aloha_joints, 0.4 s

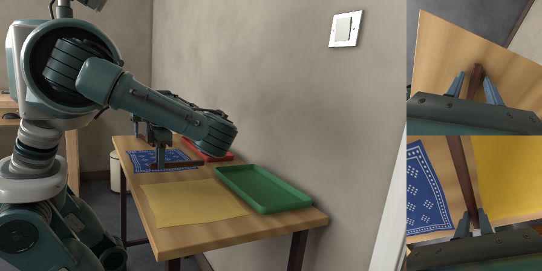R joints 65 17 -86 121 67 -99 103, 287 -4 60, 1 0 -100, -2 -100 0, 20. L joints 73 91 -96 98 87 -67 -74, 337 525 22, -1 0 -100, 99 16 -1, 44. Torso joints 382. Base. Camera 54 -825 376, 41 88 -24, 91 -40 7
[1.266, 1.588, -1.679, 1.703, 1.520, -1.167, -1.290, 0.40, 1.139, 0.296, -1.508, 2.105, 1.171, -1.720, 1.790, 0.18, 0.382, 0.000, 0.000, 0.000]

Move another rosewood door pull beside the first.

[1.260, 1.586, -1.681, 1.700, 1.519, -1.158, -1.298, 0.03, 1.139, 0.296, -1.508, 2.105, 1.170, -1.720, 1.791, 0.00, 0.382, 0.000, 0.000, 0.000]
